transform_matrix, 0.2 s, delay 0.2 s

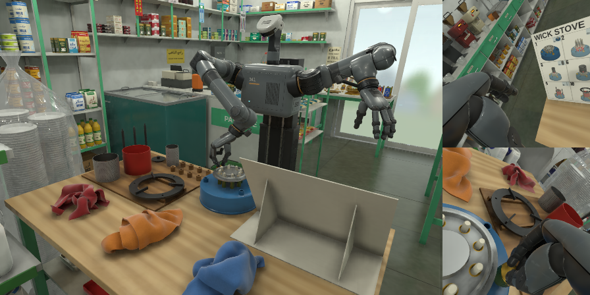R 503 7 120, -1 0 -100, 62 -79 -1, 4, tips 17 37 123, 24 57 124, 6 57 125, -13 40 67. L 397 522 333, 0 0 -100, -70 -71 -1, 96, tips 17 13 122, 29 -106 123, 6 -107 125, -18 -107 121. Camera 1417 636 579, -78 -53 -33, -57 82 2
right matrix: 0.787 0.617 -0.009 0.503 0.617 -0.787 0.003 0.007 -0.006 -0.008 -1.000 0.120; gripper: 0.004; thumb: 0.017 0.037 0.123; index: 0.024 0.057 0.124; middle: 0.006 0.057 0.125; ring: -0.013 0.040 0.067
left matrix: 0.711 -0.703 0.004 0.397 -0.703 -0.711 0.005 0.522 -0.001 -0.006 -1.000 0.333; gripper: 0.096; thumb: 0.017 0.013 0.122; index: 0.029 -0.106 0.123; middle: 0.006 -0.107 0.125; ring: -0.018 -0.107 0.121

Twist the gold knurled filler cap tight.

right matrix: 0.971 -0.238 -0.007 0.505 -0.238 -0.971 -0.002 0.007 -0.006 0.003 -1.000 0.113; thumb: 0.019 0.037 0.124; index: 0.025 0.057 0.125; middle: 0.006 0.058 0.124; ring: -0.013 0.041 0.067
left matrix: 0.711 -0.703 0.001 0.399 -0.703 -0.711 0.003 0.522 -0.001 -0.003 -1.000 0.332
